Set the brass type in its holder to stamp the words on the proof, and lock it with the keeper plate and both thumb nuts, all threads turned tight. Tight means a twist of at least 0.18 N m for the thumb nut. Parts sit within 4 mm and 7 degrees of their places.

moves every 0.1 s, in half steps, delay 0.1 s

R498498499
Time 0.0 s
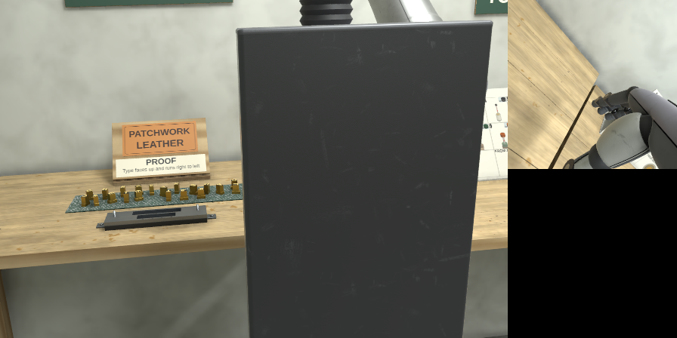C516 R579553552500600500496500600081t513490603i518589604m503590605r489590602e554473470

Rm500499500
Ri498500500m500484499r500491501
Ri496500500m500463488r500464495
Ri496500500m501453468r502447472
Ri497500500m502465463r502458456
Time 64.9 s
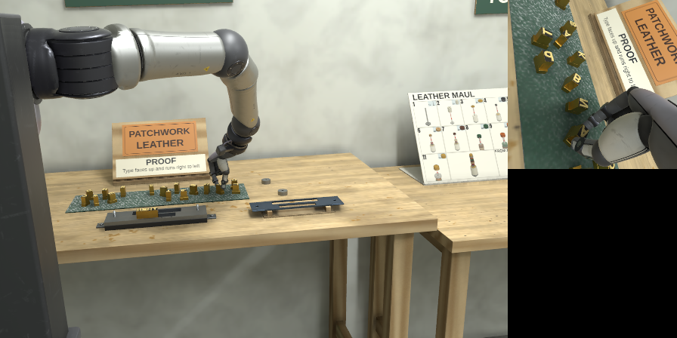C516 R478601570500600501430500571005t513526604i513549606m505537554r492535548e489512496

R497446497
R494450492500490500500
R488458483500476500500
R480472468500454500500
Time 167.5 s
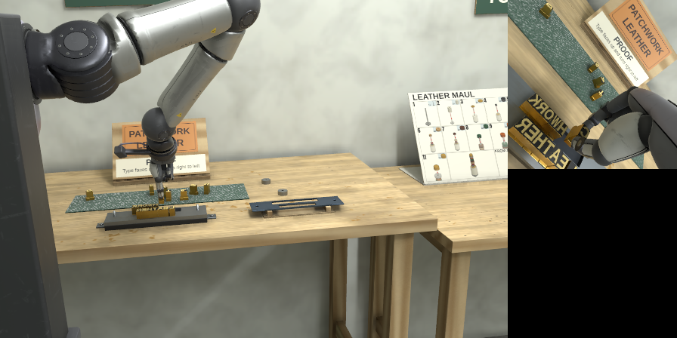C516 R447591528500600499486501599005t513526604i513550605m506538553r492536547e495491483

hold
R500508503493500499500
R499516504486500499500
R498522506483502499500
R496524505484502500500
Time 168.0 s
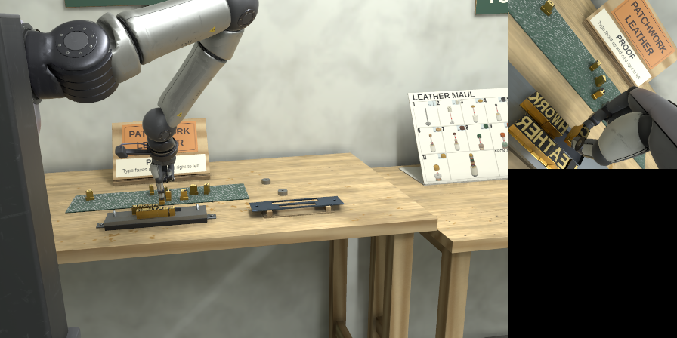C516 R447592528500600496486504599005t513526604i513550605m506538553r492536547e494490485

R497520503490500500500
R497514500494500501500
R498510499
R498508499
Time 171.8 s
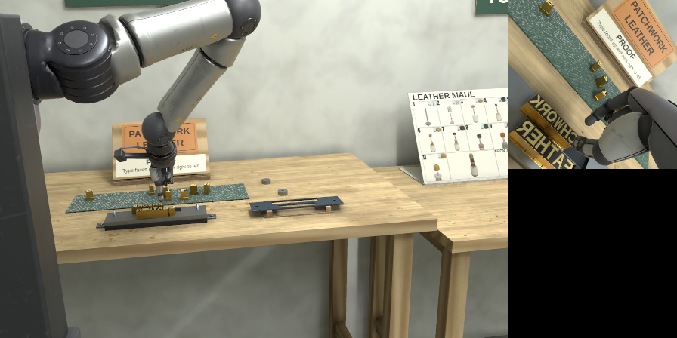C516 R446593530499600499487501599008t512528604i513560606m506538553r492536547e495493485

R497496624501512498500
R494498627501512498500
R494498611501510498500i502500500e437496562
R493500587501508498500
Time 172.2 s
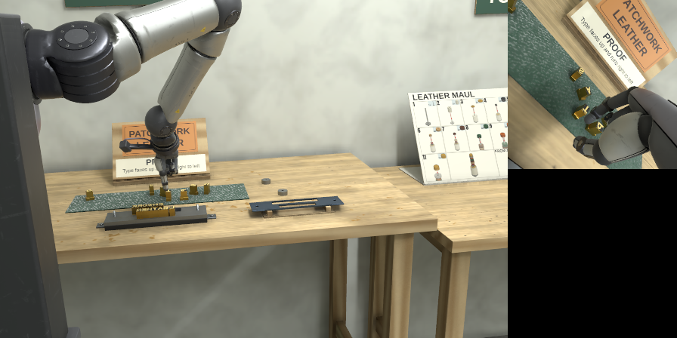C516 R447593548500600499493501600008t512528604i515560606m506538553r492536547e485490496

R495498553
R497498526i501500500
hold
hold
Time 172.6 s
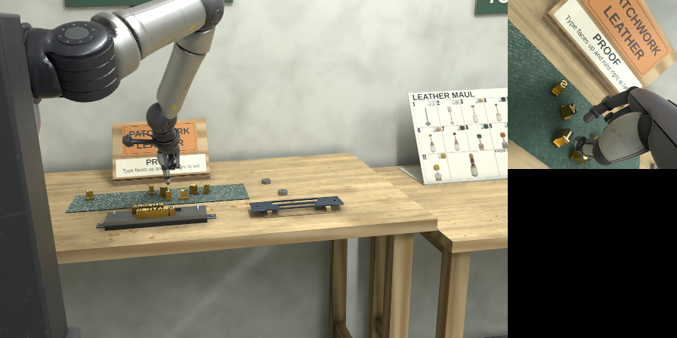C516 R446593560500600499497501600008t512528604i517560606m506538553r492536547e478490502

hold
R498506499t501491501i497499500m500499507r500499506
R498514499
R498524499i497499500
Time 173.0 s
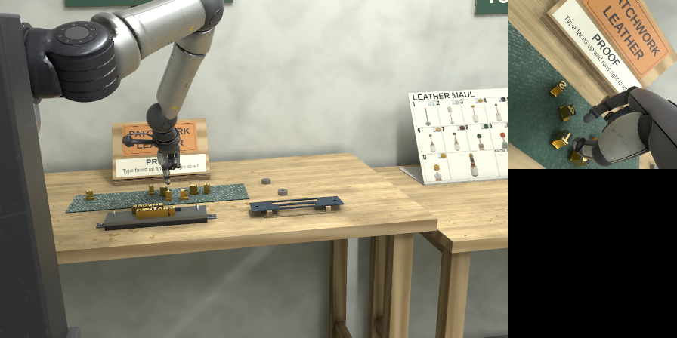C516 R446593560500600500497500600012t512524604i515560606m506536557r492535550e478490502

R498530499i498499500m500500504r500499504
R498530499t500499500
R498528499
R498524499
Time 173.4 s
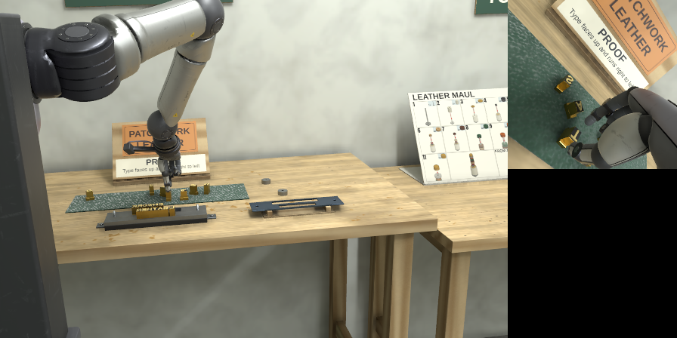C516 R446598560500600500497500600015t513520605i513559606m506536562r492533555e478494503

R498518499
hold
hold
hold
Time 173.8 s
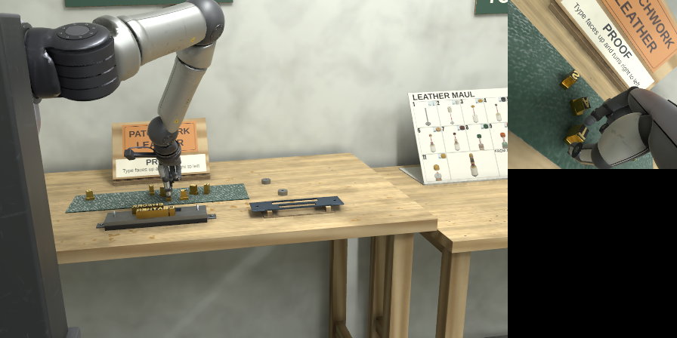C516 R446601560500600500497500600015t513520605i513559606m506536562r492533556e478497504

hold
Rt500505500i500494500
Rt500506500
Rt500506500i500493500
Rt500505500i501493500
Rt500505500i501493500
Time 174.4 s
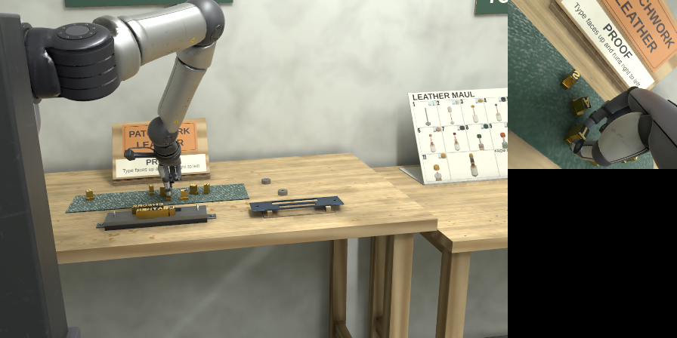C516 R446601560500600500497500600007t513525605i513553606m506536562r492533556e478497504

Rt500502499i500496499
Rt501507498i501493497m500500499r500500499
R498500499t501511496i502489495m500500497r500500497
Rt501513496i502489496
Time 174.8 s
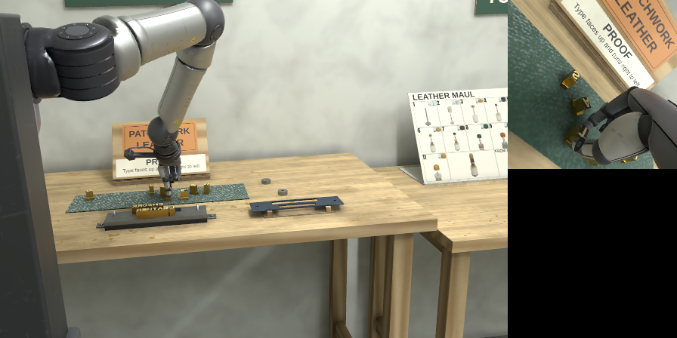C516 R446601560500600500497500600005t513525605i513550606m506536562r492533555e478497504

Rt501513496i502488496m500500497r500500497
Rm500500497r500500498
Rr500500498
hold
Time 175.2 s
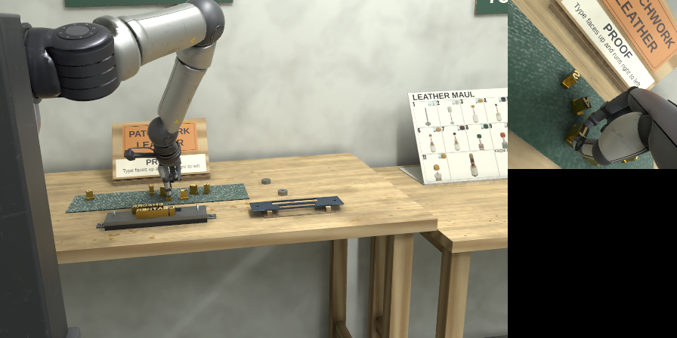C516 R446601560500600500497500600004t513526604i514550606m506537558r492534552e478497504

Rm500500497r500500498
hold
hold
R498496499m500501498r500501498
R498482499
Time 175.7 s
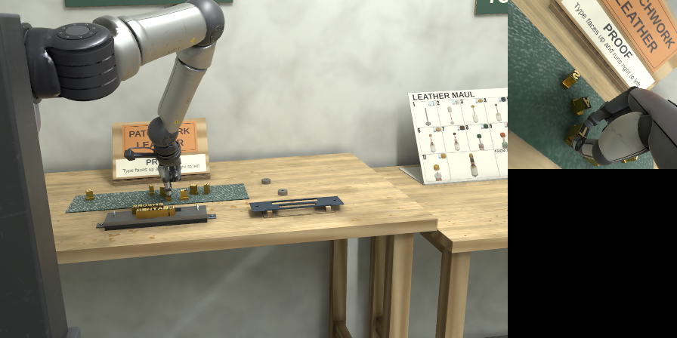C516 R446601560500600500497500600004t513526604i514550606m506537555r492534549e478497504

R498464499
R498450499
R497446497500502500500r499501499
R498454493500514500500e501466486
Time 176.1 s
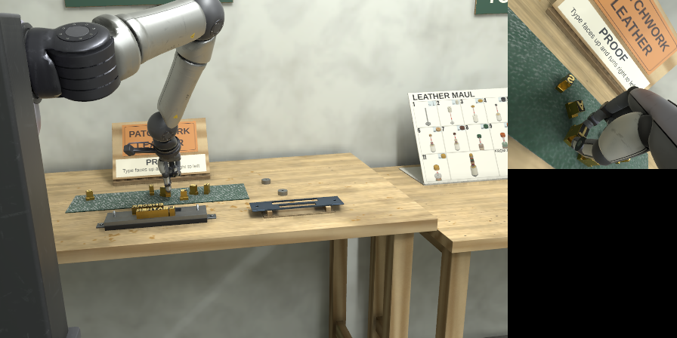C516 R446597560500600500497500600005t513527604i514550606m506538553r492534548e478494503

R500466487500532500500e499476492
R502480478500558500500
R503488471500578500500
R501494464500592500500
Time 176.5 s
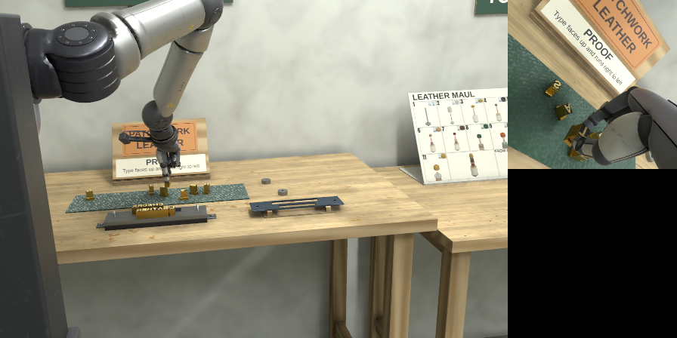C516 R446591559500600500511500599005t513527604i514550606m506538553r491535547e478489502

R502498463500596500500
R503498461500598497500t502512496r500501500
R503500461498598499500e466516526
R503498461498598499500e471520523
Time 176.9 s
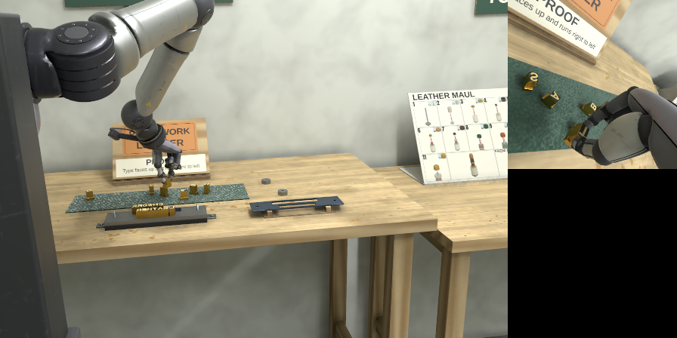C516 R447591553499600500559500581005t513527604i514550606m506538553r491536547e473489505

R503498461500600500500
R502498463500598500500
R502498463500598500500
R500498462498598499500
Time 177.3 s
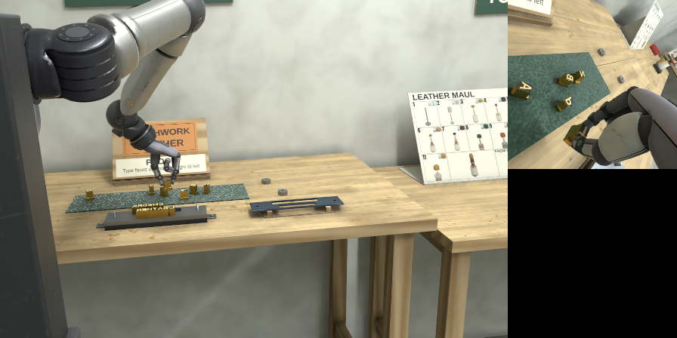C516 R448591547499600500593501538004t513527604i514550606m506538553r491536547e468492509

R500498462498598499500
R502498463498600499500
R503498461498600499500
R502498463500600500500
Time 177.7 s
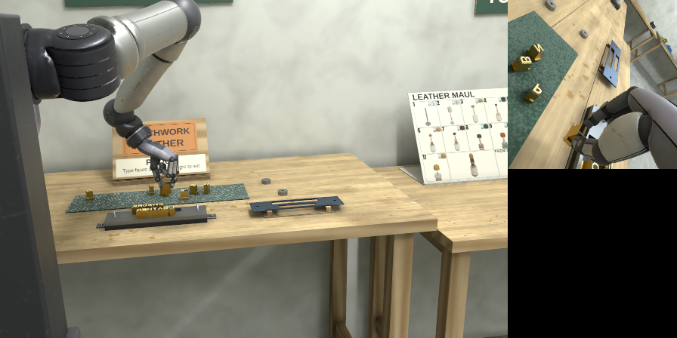C516 R448591542500600500599500483004t513527604i514550606m506538553r491536547e466496511

R502498463500598500500
R502498463500598500500
R503498461500598500500
R503498461500598500500
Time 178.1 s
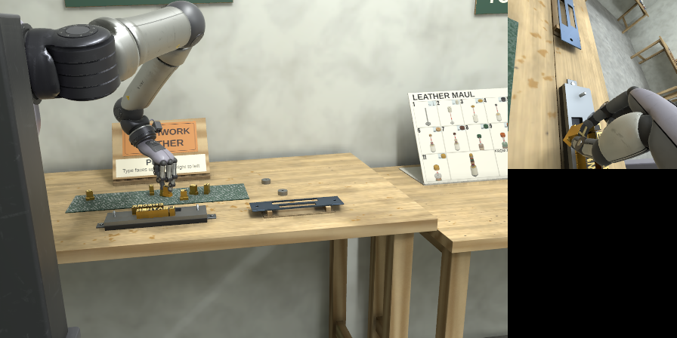C516 R449591536500600500575500434004t513527604i514550606m506538553r491536547e469499510

R504498464500596500500
R503500468500584500500t503512497i501488496
R500502474498566499500
R500502484498542499500
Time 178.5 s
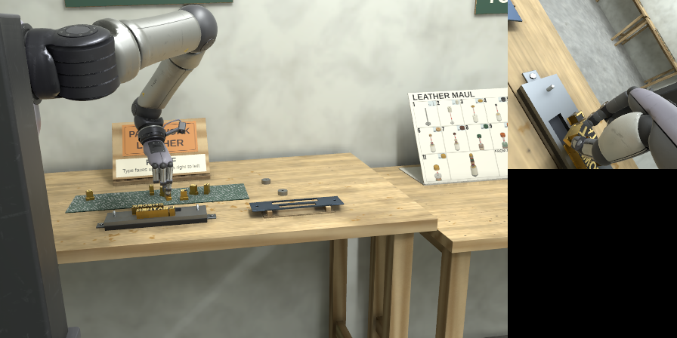C516 R450591530500600500526501404005t514527604i513550606m506538553r491536547e476501506

hold
hold
Rt500511497
hold
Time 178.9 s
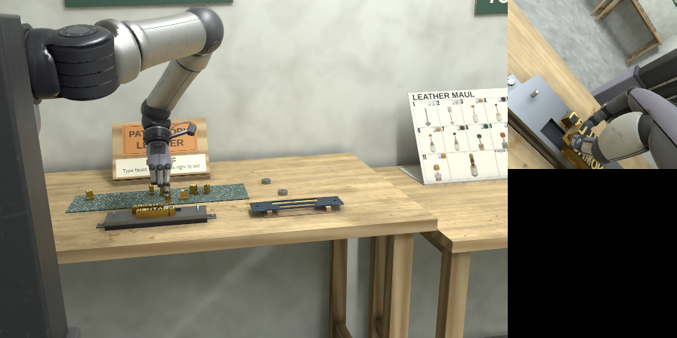C516 R450591528500600500513500401004t515527605i513550606m506538553r491536547e477502506

hold
R496500499497488500500
R493502499493478499500t499512496
R493510502490478500500
